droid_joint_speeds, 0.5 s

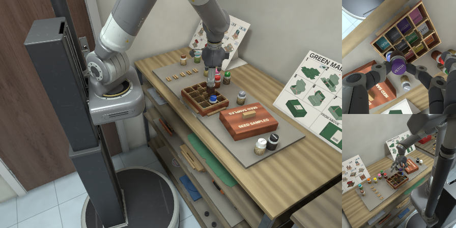R joints 49 32 64 124 -49 49 -38, 499 66 1024, 5 9 -99, 45 88 11, 26, tips 0 -26 175, 30 95 176, 0 23 177, -30 95 176. Torso joints 836. Base. Camera 81 -791 1633, 19 73 -65, 96 -27 -3

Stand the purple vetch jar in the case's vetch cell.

[-0.20, -0.17, 0.06, 0.28, 0.06, -0.23, 0.61, 0.93, 0.000, 0.000, 0.000, 0.000, 0.000, 0.000, 0.000, 0.000, 0.000, 0.000, 0.000, 0.000, 0.000, 0.000, 0.000, 0.000]
